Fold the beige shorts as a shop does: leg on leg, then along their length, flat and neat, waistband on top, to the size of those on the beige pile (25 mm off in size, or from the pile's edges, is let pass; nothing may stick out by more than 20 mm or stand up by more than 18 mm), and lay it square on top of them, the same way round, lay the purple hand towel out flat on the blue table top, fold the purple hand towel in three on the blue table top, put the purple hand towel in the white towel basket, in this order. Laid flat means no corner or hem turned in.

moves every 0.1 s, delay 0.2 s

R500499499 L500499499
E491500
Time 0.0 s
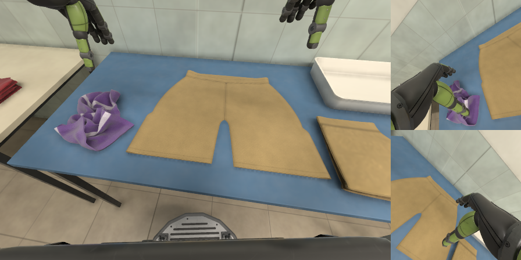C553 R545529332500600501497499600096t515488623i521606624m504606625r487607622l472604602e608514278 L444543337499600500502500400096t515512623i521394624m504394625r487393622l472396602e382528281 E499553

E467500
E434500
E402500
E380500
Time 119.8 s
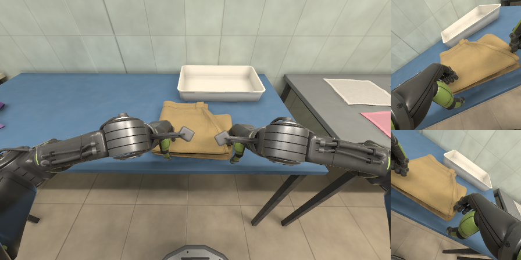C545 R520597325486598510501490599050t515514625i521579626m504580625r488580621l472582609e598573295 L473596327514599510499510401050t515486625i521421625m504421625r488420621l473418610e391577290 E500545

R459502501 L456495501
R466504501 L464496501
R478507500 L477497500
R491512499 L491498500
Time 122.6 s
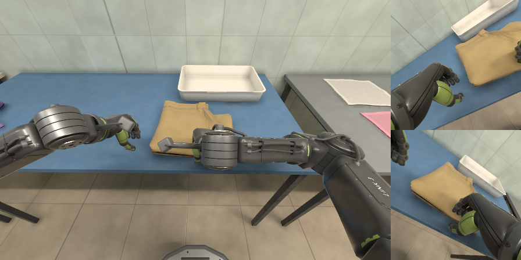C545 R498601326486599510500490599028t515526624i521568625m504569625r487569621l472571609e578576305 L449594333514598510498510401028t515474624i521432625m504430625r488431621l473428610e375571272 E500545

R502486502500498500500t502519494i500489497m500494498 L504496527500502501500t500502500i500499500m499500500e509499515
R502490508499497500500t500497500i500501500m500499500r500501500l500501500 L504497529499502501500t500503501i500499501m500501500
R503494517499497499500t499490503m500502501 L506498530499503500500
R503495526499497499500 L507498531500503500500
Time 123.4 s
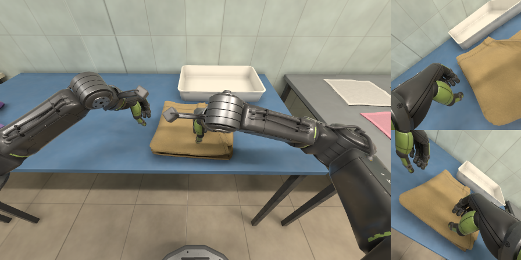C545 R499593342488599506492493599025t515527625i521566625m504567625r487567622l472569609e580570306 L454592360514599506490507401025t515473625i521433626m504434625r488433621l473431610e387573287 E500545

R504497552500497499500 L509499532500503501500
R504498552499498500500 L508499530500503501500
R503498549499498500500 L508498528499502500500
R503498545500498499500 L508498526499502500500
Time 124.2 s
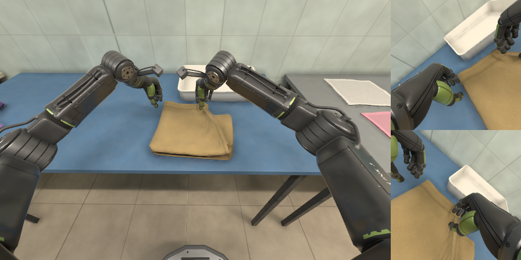C545 R502592382491600501484497599025t515526625i521566625m504567625r487567622l472569609e568564310 L460592384513599501482504402025t515473625i521433626m504433625r488433621l473431610e405570301 E500545

R501509514501498500500e491500502 L505507512
R501511509501498500500e494503501 L504510508
R501511504 L502511504
R500511501 L502510501
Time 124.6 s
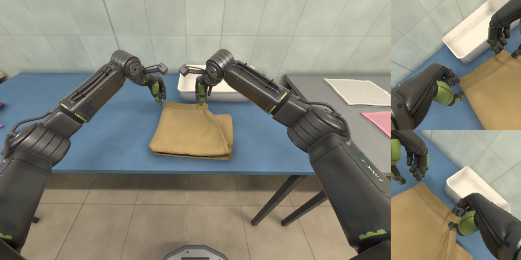C545 R502595389491600502481497598025t515526625i521566625m504567625r487567622l472569609e564564311 L462595390512599501481503402025t515473625i521433626m504433625r488433621l473431610e410570304 E500545

R500511499 L501509499e500503499
R500511498 L500510498e499501500
R500510499 L500509498e500503500
R500509499 L501508498
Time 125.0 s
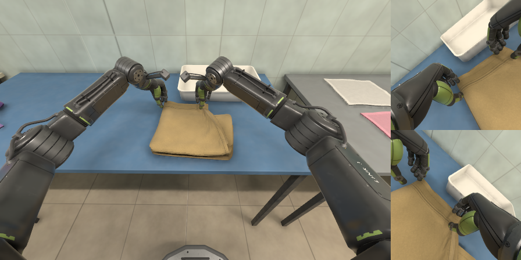C545 R502600390491600502480496598025t515526625i521566625m504567625r487567622l472569609e564566310 L463600391512599501482504402025t515473625i521433626m504433625r488433621l473431610e410571303 E500545

R501507499 L501506499
R501506499 L500505499
R501505498 L500504499
L500502499
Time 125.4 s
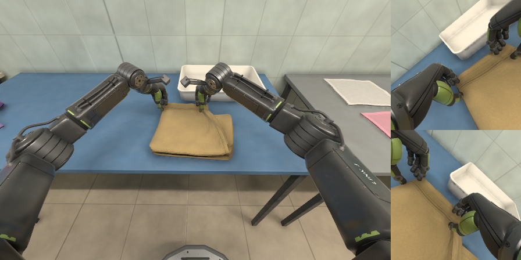C545 R502604390491600502480496598025t515526625i521566625m504567625r487567622l472569609e564568310 L463604391512599502482504402025t515473625i521433626m504433625r488433621l473431610e409573303 E500545

R501505499 L501501500i500500499
hold
Ri500500501m500500501
Rt500500499
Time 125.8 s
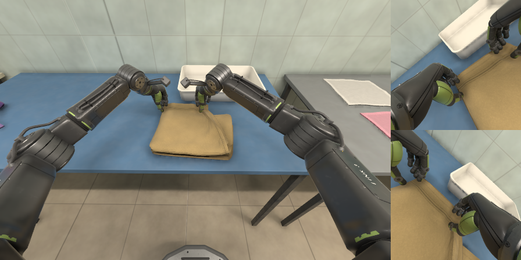C545 R502604390491600503480496598025t515527625i521567625m504567625r487567622l472569609e564568310 L463604391512599502482504402025t515473625i521433625m504433625r488433621l473431610e410573303 E500545

hold
R500499499499499499500t500501499i500501500 L501495499500499500500
R500490499499498497500t500501500m500501501 L501485498
R500484499500498496500 L501480498500498501500
R500483498500498495500 L501482497500497501500
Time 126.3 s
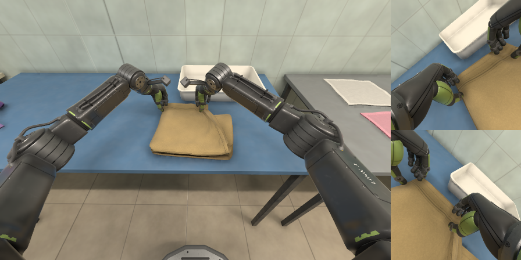C545 R502602390493600502479497598025t515527624i521567626m504567626r487567622l472569609e564567310 L463602391512599501482504402025t515473625i521433625m504433625r488433621l473431610e410572303 E500545

R504488493500497496500 L501489492500498501500
R509494486500494498500m500500499 L501495484
R514498478500492500500 L502498476
R518499469500491500500 L502498468
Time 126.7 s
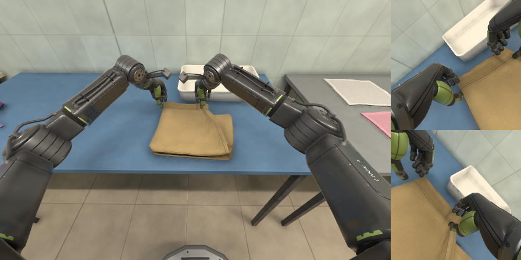C545 R504598387498600502473498596025t515527624i521567626m504567626r487567622l472569609e566565310 L463597387511599502485504401025t515473625i521433625m504433625r488433621l473431610e408571303 E500545

R519499468500492500500e536506488 L502498467
R516499473499492500500e529503489 L502499473
R510502483499493500500e517502493 L501502483
R504509493 L500509493
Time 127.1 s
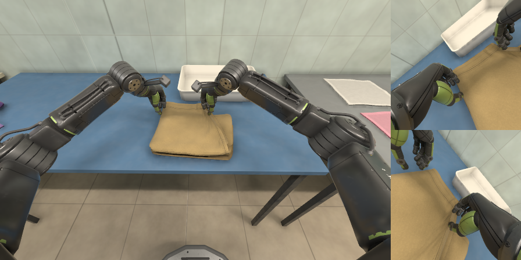C545 R511598375498600502461498592025t515527624i521567626m504567625r487567622l472569609e580567306 L463597375511599502485504401025t515473625i521433625m504433625r488433621l473431610e400573298 E500545

R500515498 L500514499
R500515499 L500514500
R500510499 L500510499
hold
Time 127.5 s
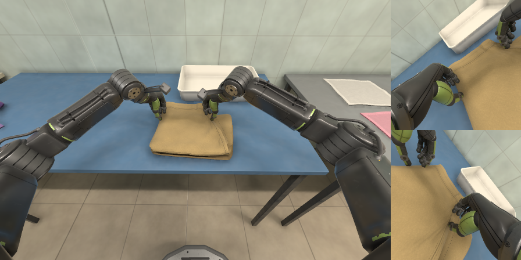C545 R512603373498600501458498591025t515527624i521567626m504567625r487567622l472569609e582570304 L464603373511599502485503401025t515473625i521433625m504433625r488433621l473431610e399576296 E500545

R500501499 L500497499
R501494500t500499501 L500490500
R501488500 L501485500
R500484499 L501483499e500490503
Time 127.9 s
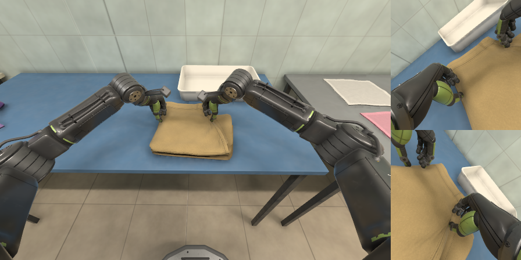C545 R512602373498600501459498591025t515527624i521567626m504567625r487567622l472569609e582570305 L463602373511599502485503401025t515473625i521433625m504433625r488433621l473431610e399576297 E500545

R502486493500502501500 L500487494
R506492485500506501500 L500493486
R510498476500509500500 L500498476
R513499467500510500500 L500499468
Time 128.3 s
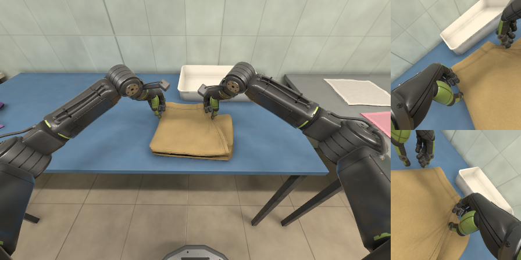C545 R513598370497600501462498593026t515526625i521567626m504567625r487567622l472569609e584568304 L463598370511599502485503401025t515473625i521433625m504433625r488433621l473431610e398573296 E500545

R513499467500510500500 L499498468
R512499472500510500500 L499498473
R508502482500508499500 L500502483
R503509492 L500509492
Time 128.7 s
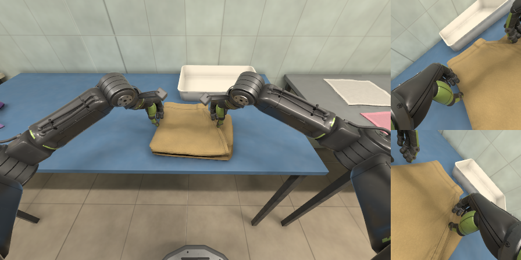C545 R518598358497600502477497597026t515526625i521567626m504567625r487567622l472569609e592570300 L463597358511599502485504401025t515473625i521433625m504433625r488433621l473431610e392575292 E500545

R500514498 L500514498
R500515500e502504498 L500515500
R500511499 L500511499
R500505499
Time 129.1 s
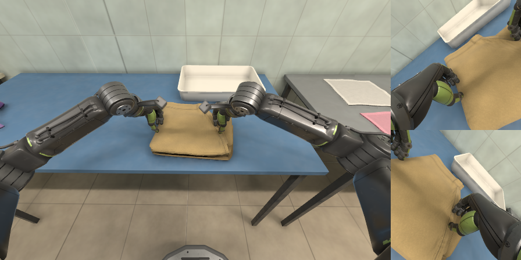C545 R519603356498600502480498598025t515526625i521567626m504567625r487567622l472569609e593572299 L463603356511599502485503401025t515473625i521434625m504433625r488433621l473431610e391577290 E500545

R501501499499500500500 L500497500i500499501
R501495499t501501499 L501490501
R500489499r500501500 L501485500
R500484499 L500483499e500490504
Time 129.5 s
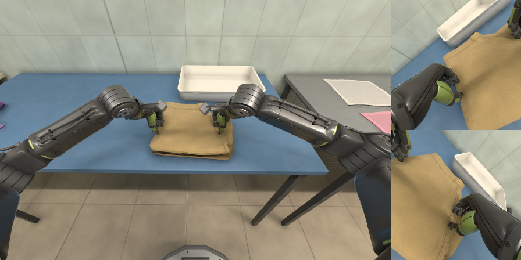C545 R519602356498600501480498598025t515527625i521567626m504567625r487567622l472569609e593571299 L463602356511599502485503401025t515473625i521433626m504433625r488433621l473431610e391577290 E500545

R501486495501501500500 L500486494
R503493486500504500500 L499493486
R505497477500506500500t500499501 L500498477
R507499469500507500500 L500499468
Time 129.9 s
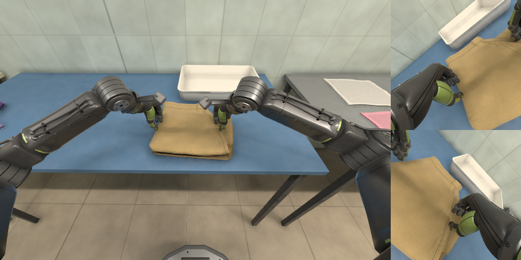C545 R519598353498600502483498599024t515528624i521567626m504567625r487568622l472569609e593569299 L463597354511599502485503401025t515473625i521433626m504433625r488433621l473431610e390574290 E500545

R507499468500507500500 L499499467
R506499474500507500500 L499499474
R504503483500505500500 L499503483
R502509493 L500509493
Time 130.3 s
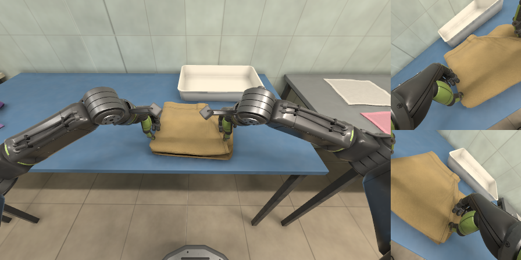C545 R522598341498600502494497600025t515527625i521567626m504567625r487568622l472569609e597570297 L462597341511599502485504401025t515473625i521433626m504433625r488433621l473431610e386575286 E500545

R500513498 L501513498
R500515500499500500500e501504498 L501514499
R500511499 L500511499
R500505499
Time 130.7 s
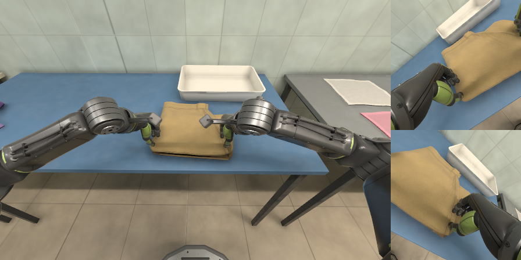C545 R522603339498600502496498600025t515527625i521567626m504567625r487568622l472569609e597573295 L462602339511599502485503401025t515473625i521433626m504433625r488433621l473431610e385577283 E500545

R500500499500501500500 L500499499
R500493499499502499500 L499491500t499501500
R499481499499503499500t500500499 L499480500i500501499
R499468499500503500500 L498467499e500483507
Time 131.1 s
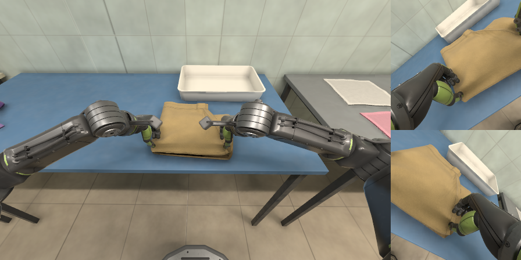C545 R522602340498600502497498600025t515527625i521567626m504567625r487568622l472569609e597572296 L462602340511599501485503401025t515473625i521433626m504433625r488433621l473431610e385577284 E500545

R499469498501502500500 L498469498
R500484498500501500500 L499484499
Rt500500501
hold
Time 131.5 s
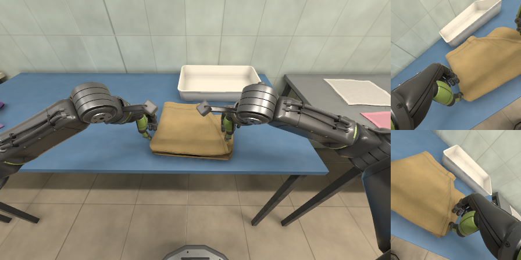C545 R522592339498600502501498600025t515527624i521567626m504567625r487568622l472569609e595567299 L461592340511599502485503401025t515473625i521434625m504433625r488433621l473431610e385572286 E500545

hold
R495500516501498502500 L506499517501499500500
R491500533501496503500 L512500535
R490502537500496503500 L513502540500499500500
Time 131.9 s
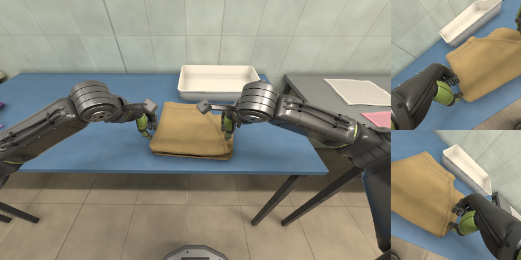C545 R521592342497600502500498600025t515527625i521567626m504567625r487568622l472569609e594568299 L462592343511599502486504401025t515473625i521434625m504433625r488433621l473431610e387572288 E500545

R491503533501495504500 L512503535500498499500
R492503528502495504500 L510503529501498499500
R493503523502496504500e494501503 L509503524501498499500
R494504517501496504500 L507504518501498500500
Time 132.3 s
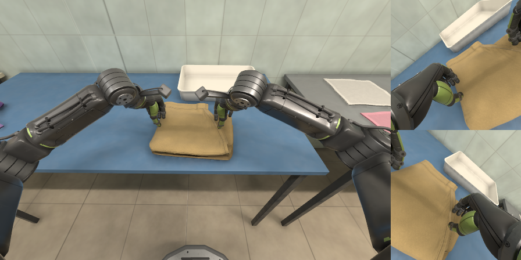C545 R517594357492600502493497600025t515527625i521567626m504567625r487568622l472569609e590569301 L467593358512599502488503401025t515473625i521434625m504433625r488433621l473431610e396573295 E500545

R496506512501495503500 L505506512501498500500
R497512507501497502500 L504512508
R498517504 L502518504
R498518502 L502518502
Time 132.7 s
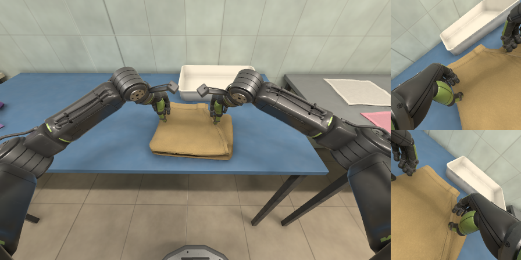C545 R515597363488599502487496599025t515527625i521567626m504567625r487568622l472569609e589571301 L470597365512599503490504401025t515473625i521434625m504433625r488433621l473431610e400575297 E500545

R499516501 L501516501
R500509500 L501509500i500499501
hold
R500504501 L499502500
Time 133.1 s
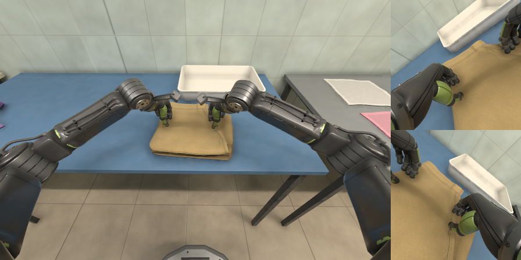C545 R514603364487599503487495599025t515527625i521567626m504567625r487568622l472569609e589574301 L471603366512599503490504401024t515473624i521434625m504433625r488433621l473431610e400578297 E500545

R499504502 L499502501
R499504504m500500501 L498502502
R498504505t499501499i500501500 L497501503500500500500m500500501
R498504505 L497501503
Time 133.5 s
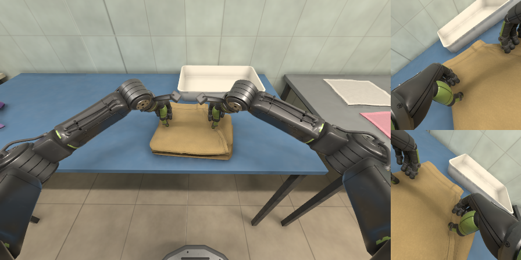C545 R514603366487599503487496599027t515525625i521566625m504567625r487568622l472569609e588574302 L470603367512599503490504401025t515474624i521434626m504434625r488433621l473431610e400578298 E500545

R498504504t500504499 L497502503t500499500
Rt500506499
R500503501m500502500 L499501501m500498501
R501499500t501506499i500502500 L499497500i500499500e498494501
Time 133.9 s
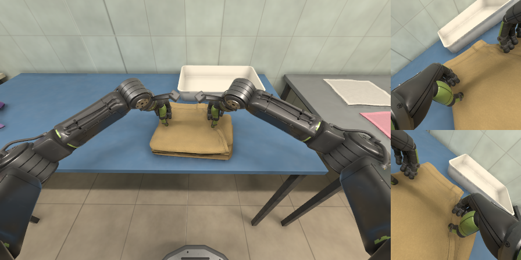C545 R513603367487599503487496599027t514524624i521566625m504565625r487568622l472569609e586574302 L470603368513599503490505401025t515474625i521433626m504434625r488433621l473431610e400578297 E500545

R502494500t501506499 L500492500e499493502
R503484499i501502501m500502501 L500483500t499498499m500498500
R504473497t500502500i500501500m500501500r500496500l500497500 L500473499m500500499
R505464496t500504499i500497499m500498499r500494500l500495500 L500464498t499500500i500501500
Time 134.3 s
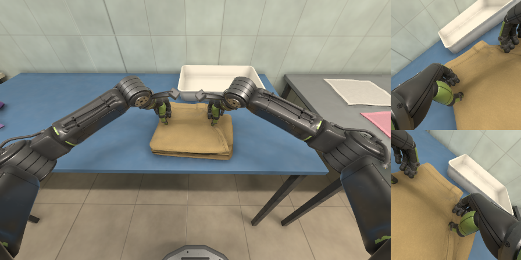C545 R514600366488599502487496599023t515529623i521567625m504567625r487568622l472569609e587572302 L470600368512599503490504401025t515473624i521433626m504432626r488433621l473431610e400575297 E500545

R505462496t500497501i500499500m500499500r500501500l500501500e502480503 L500462498t500501501
R503475497r500503500 L500475498
R500491498 L500491499
hold
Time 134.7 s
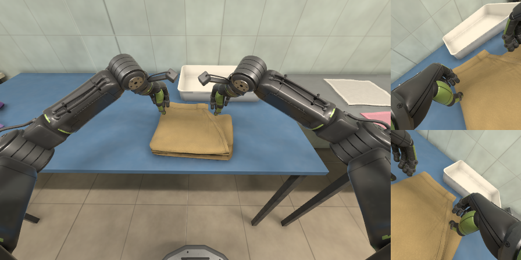C545 R515587365487599503487495599023t515529624i521567625m504567625r487566622l472568610e588566303 L469587367512599503490505401025t515473625i521433626m504433625r488433621l473431610e401569300 E500545

hold
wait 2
L499499499
L499499498
hold
